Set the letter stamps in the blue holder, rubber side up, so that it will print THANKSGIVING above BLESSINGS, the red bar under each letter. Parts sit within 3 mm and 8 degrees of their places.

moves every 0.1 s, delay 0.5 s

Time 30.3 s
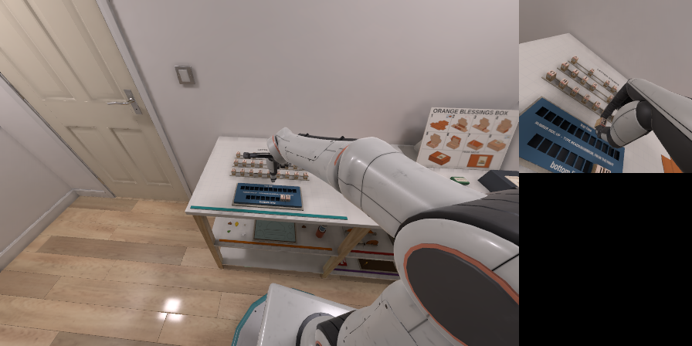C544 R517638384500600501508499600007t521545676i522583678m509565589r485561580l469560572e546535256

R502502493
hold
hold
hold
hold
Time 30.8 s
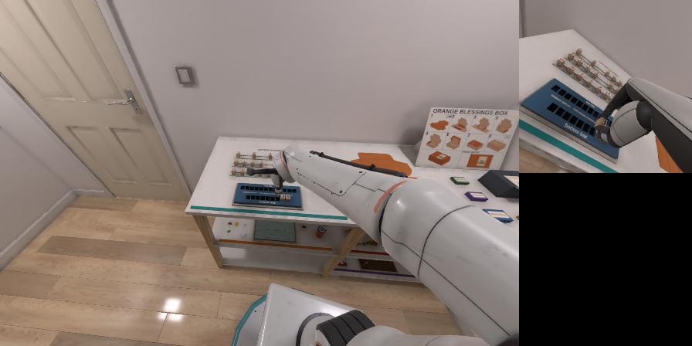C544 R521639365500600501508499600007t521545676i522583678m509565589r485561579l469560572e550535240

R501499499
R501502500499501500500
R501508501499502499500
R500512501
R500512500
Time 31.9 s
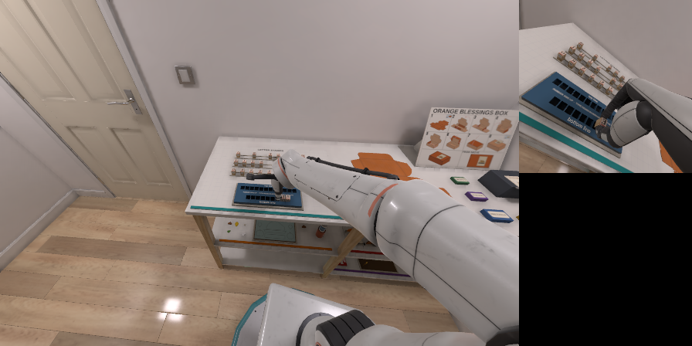C544 R521644363501600499510501600007t521545676i522583678m509565589r485561579l469560572e550535242

hold
hold
R501499500t501505499i501494498
Rt500499500i500499500
Ri500501500
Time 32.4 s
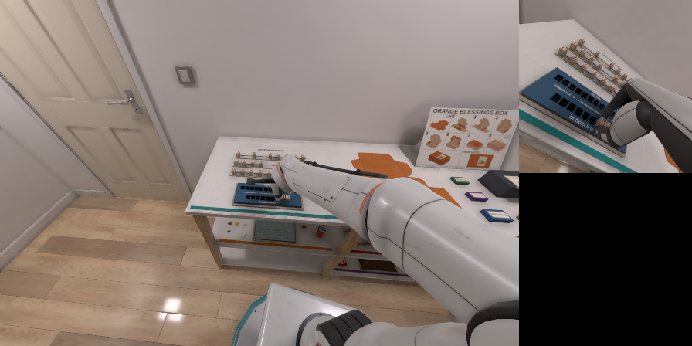C544 R521649363501600499510501600007t521545676i522583679m509565589r485561579l469560572e549534244

Rt500499500i500502500
R501498499t500499500i500502500
R501497499t500501500i500499500
R500491500t500495500i499506500m500499502r500499501l500499501
R500485501t500490500i499513499m500497505r500498506l501498505
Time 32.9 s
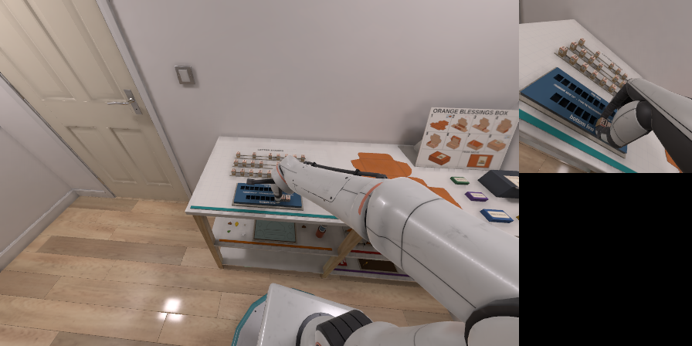C544 R521649364501600499510501600009t521544676i522583679m509565589r485561579l469560572e549534244

R502482507m500496508r500498505l501498504
R503485516t500496500m500501507r500498509l501498507
R503491526t500501500m500500506
R504497532r500499506l500500504
R504499534501499501500t500501500m499500503l501500502
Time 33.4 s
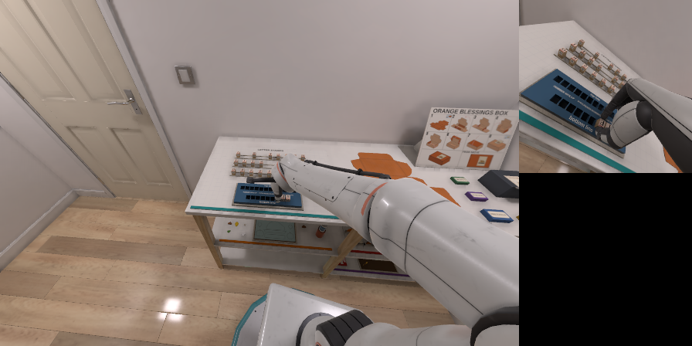C544 R521646364501600499510501600013t521541677i522588679m509564591r485560580l468559573e549534243

R504499534m499500503r500500503l501500502
R504499534m500500503l501500502
R505500534m500500503l500500502
R505500535m500501503l500499502
R504500532
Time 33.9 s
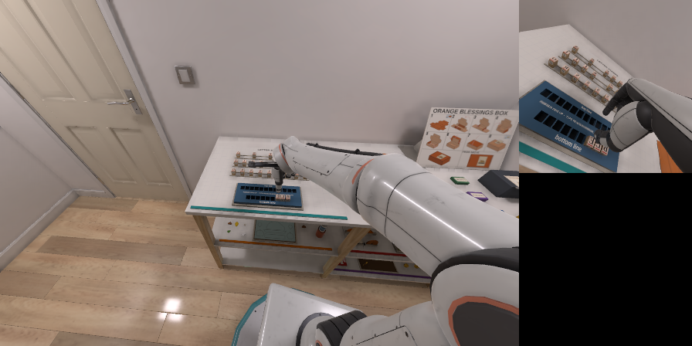C544 R523641376501600498509502600023t521535677i522598678m509561600r486557591l469557581e547534250

R503501527502500500500
R503503519l501500500
R502502509
R501500502
hold
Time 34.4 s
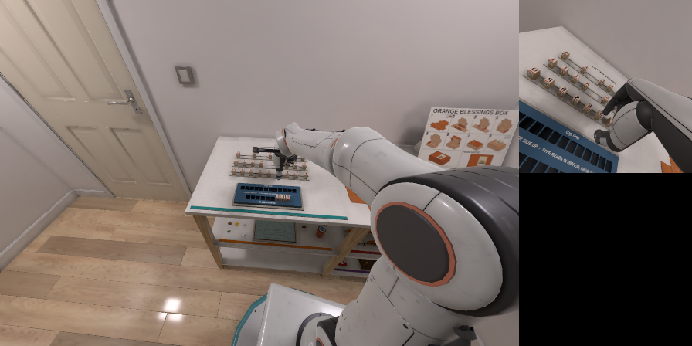C544 R524641395500600498509502600023t521535677i522599678m509562604r486557594l469556584e544537267

hold
R501507499t500505500i499496500
R501514499
R501516499500499500500i500495500
R501512499t500504500i500495500
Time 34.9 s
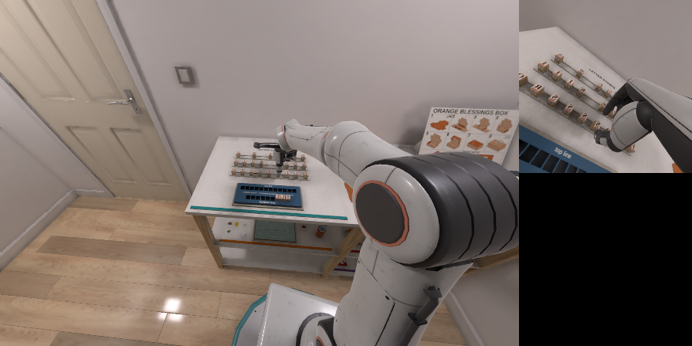C544 R525642402500600500509500600023t521535677i522599678m509562605r486557594l470556584e543539275

R501509499t500504500i500495500
R501506499t500504500i500495500
Rt500504500i500495500
Rt500504500i501495500
Rt500504500i501494500
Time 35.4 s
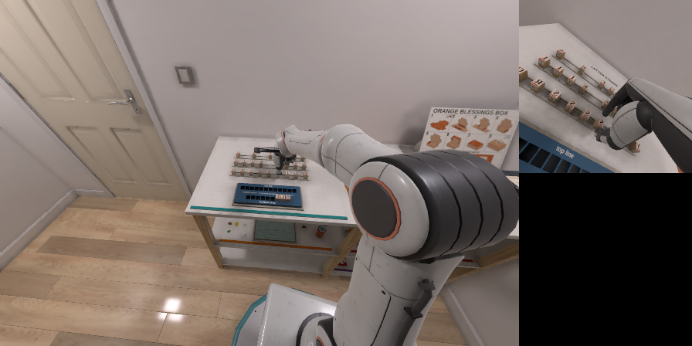C544 R525648402500600500508500600016t521540677i521594678m509562605r486557594l470556584e543539276

R500498499t500504500i501494500
R500493499t500502499i500497499
R500486498t500506498i500494498m500500497r500500497l500500498
R501480498t501510497i501491497m500499495r500500496l501500496
R500479496m500500495r500500496l501501496
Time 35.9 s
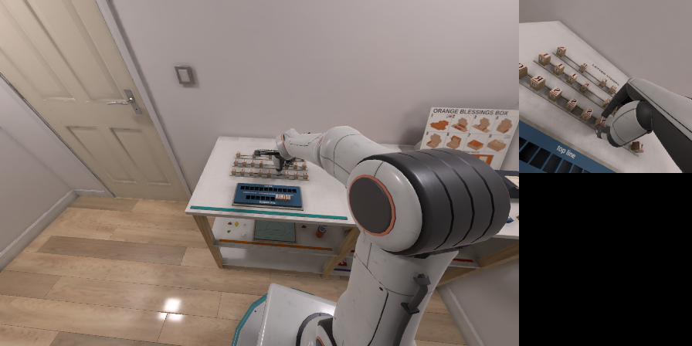C544 R525650402500600500508500600007t522546677i522587678m509562605r486557594l470556584e543540277

R498480486t501511497i502490497m500500495r500500496l501501496
R495483475m500500496r500500496l501501496
R493489468m500500496r500501496
R492495464i501490497m500500496r500501496l500501497
R492499462m500500496r500501496l500501497
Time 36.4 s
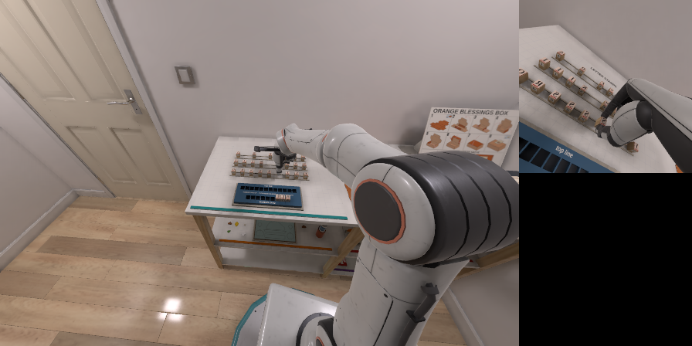C544 R525644401500600500508500600005t521547676i522585678m509562602r486557590l470556581e543539275

R492499463m500500496r500501496l500501497
R492500462m500500496l500501497
R492500464m500501496r499502498
R493500468
R495500474
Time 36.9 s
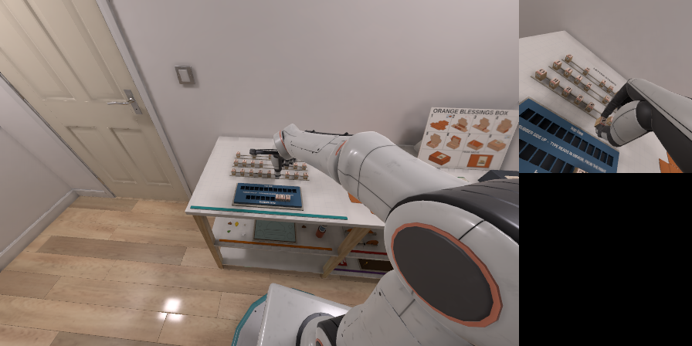C544 R521639387500600501508499600005t522548676i522585678m509563595r486558584l470558576e545536262

R496501480r500502499l500501500
R497503485
R498503492
hold
hold
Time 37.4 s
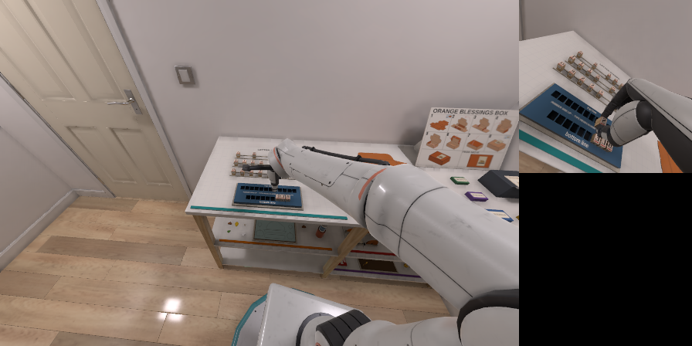C544 R517639369500600501508499600005t522547676i522585678m509564590r486560580l469559573e549534245

hold
R501499499
R501500499
R501505499501501500500
R501510499503502500500
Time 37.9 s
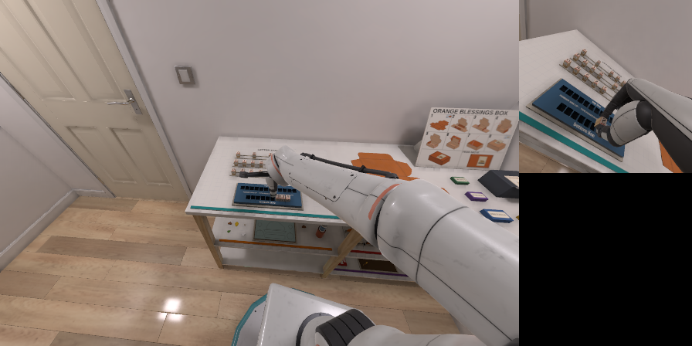C544 R516640364500600500508500600005t522548676i522585678m509564589r486561580l469560572e550535241

R501512498
R501510499
R500509499
R500508499
R501508499
R501509500
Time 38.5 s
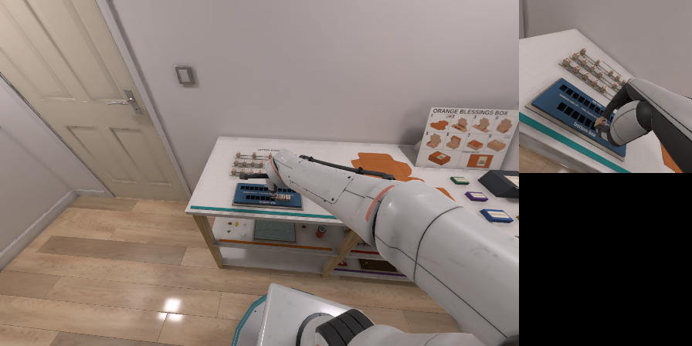C544 R516642363500600502509498600005t522548676i522585678m509564589r486561580l469560572e550535241

hold
R500502499
hold
hold
hold
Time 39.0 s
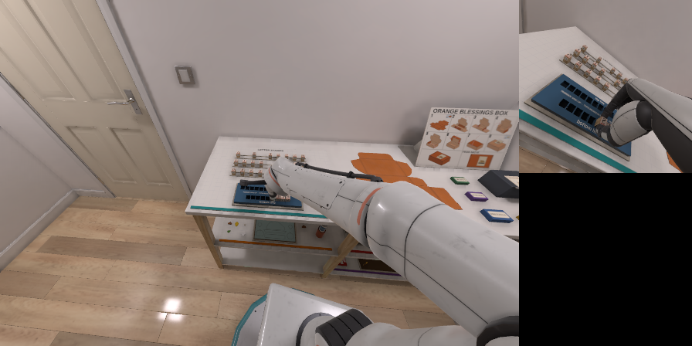C544 R516647363501600502510498600005t522548676i522585678m509564589r486561580l469560572e549535243

hold
hold
R501500500
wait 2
R501499500t501507498i501493498
Rt500502499i500497499
Rt500499500i500501500
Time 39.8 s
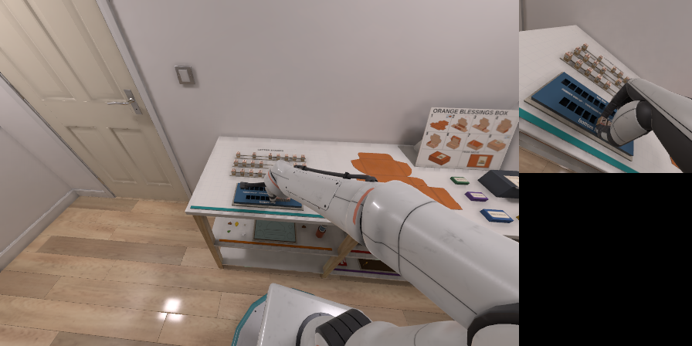C544 R516649363501600502510497600005t522548676i522585678m509564589r486561580l469560572e549534244

R501499499t500499500
R501498499t500499500i500502500
R500497499t500501500i500500499
R500491500t500497500i499503500
R500484501t500491500i499509500m500499506r500497504l501497503
R498482508t500489500i499511500r500498504l500498504
R496485516t500493500i500507500m500496507r500497509l501497508
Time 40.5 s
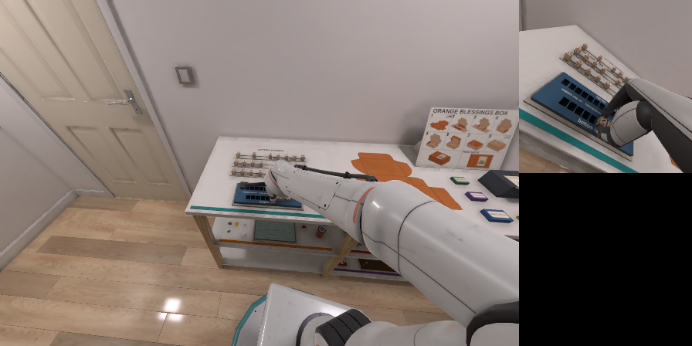C544 R516649363500600502510498600008t521546676i522586678m509564589r486561580l469560572e549534244

R492492526499500500500i500503500m500499508l501499505
R489496534m499500507r500500505
R488499537499499500500m499502505r500500503l501500502
R489500537m500500503r500500503l500500502
R489500537m500501503r500500503l500500502
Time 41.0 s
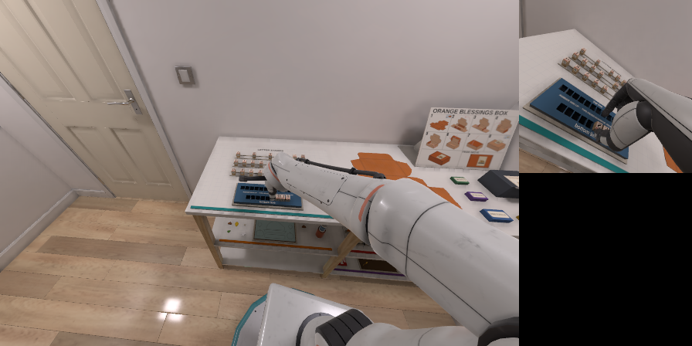C544 R515643366500600503510497600022t521536676i521596678m509562595r486559584l469557576e550535243

R489499537r500500502l500500502
R489498537
R489499536501500501500m500500501l501499502
R491502528
R495504519
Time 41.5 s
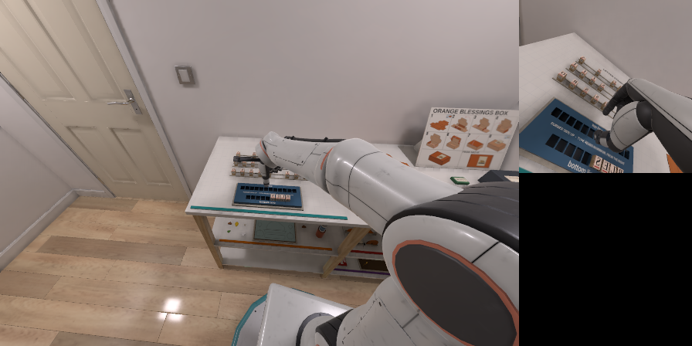C544 R509642384501600500509500600023t521535676i522598678m509561604r486557592l469556582e544535260

R498502509
R500500502501500500500
hold
hold
hold
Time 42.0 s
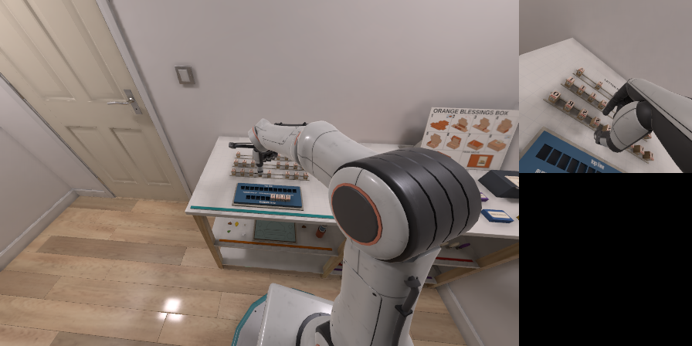C544 R503642402500600499508501600024t521535676i522598678m509562605r486557594l470555585e538540277

hold
R501498499
R500497498
hold
hold
hold
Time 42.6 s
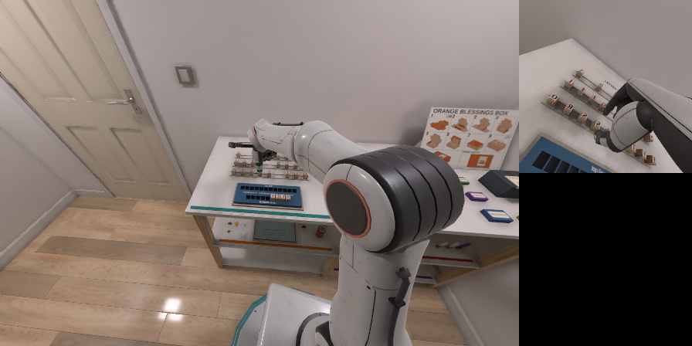C544 R503643404500600500508500600024t521535676i522598678m509562605r486557594l470555585e537541279

R501507499t500504500i499495500
R501514499
R501516499t500504500i500494500
R501513499t500504500i500494500
R501509499i501494500
R501506499t500504500i501494500
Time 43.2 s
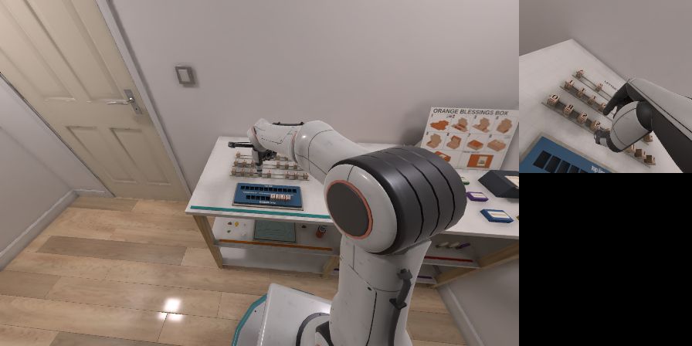C544 R503643403500600500508500600024t521535676i522598678m509562605r486557594l470555585e537541279

Rt500504500i501494500
Rt500504500i500494500
Rt500504500i500494500
R501498499t500501500i500497499
R501493499t500504499i501494498m500500498r500500499l500501499
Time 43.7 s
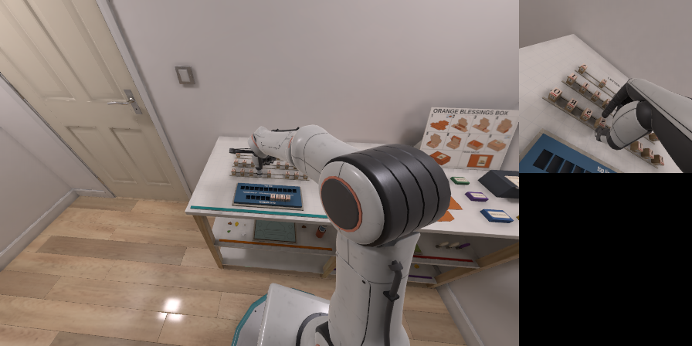C544 R503649403500600500508500600014t521541676i521591678m509562605r486557594l470555585e536542282

R501486499t501508498i502491497m500499495r500500496l501500496
R500480498t501511497i502491497l501501496
R501478496t501512497i502490497m500500495r500500496l501501496
R503480487i501490497m500500495r500500496l501501496
R506483476r500500496
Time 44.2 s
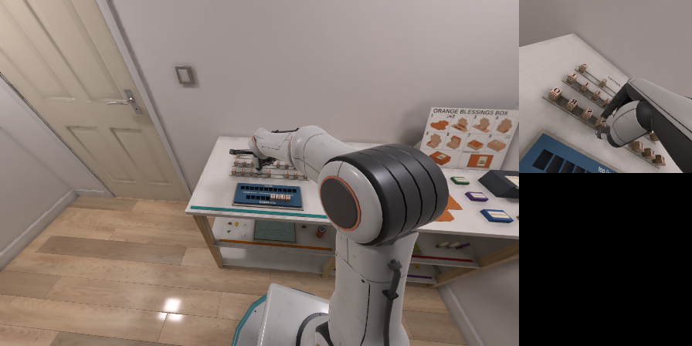C544 R503651404500600500508500600007t521545677i522584679m509562606r486557594l470555585e536542282

R507490467m500500496r500501496l500501497
R508495462t501510497m500500496r500501496l500501497
R508498460
R508499460m500500496r499501496l500501497
R508500459
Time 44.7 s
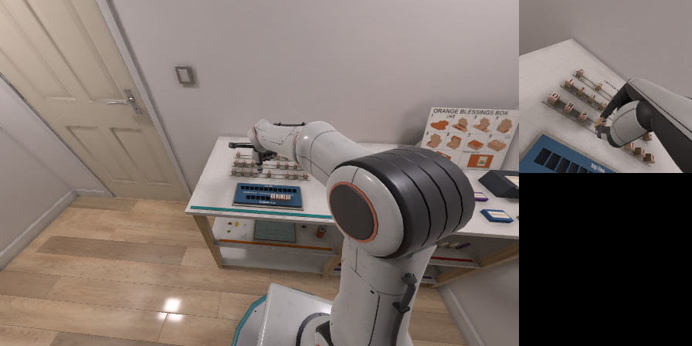C544 R503641401500600500508500600005t521545677i523583678m509562598r486557588l470557579e538540276

R508499461m500501497r499502498
R507499467m500502498r500502498l500501499
R506500472
R505502480
R504503486
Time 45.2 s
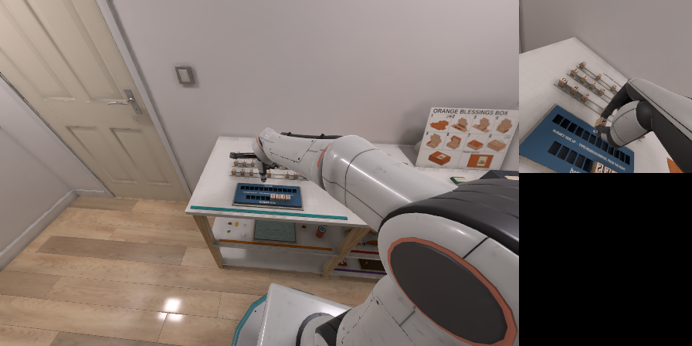C544 R507639382500600501508499600005t521545676i523583678m509562593r486558582l470558574e544535259

R502503492
hold
hold
hold
hold
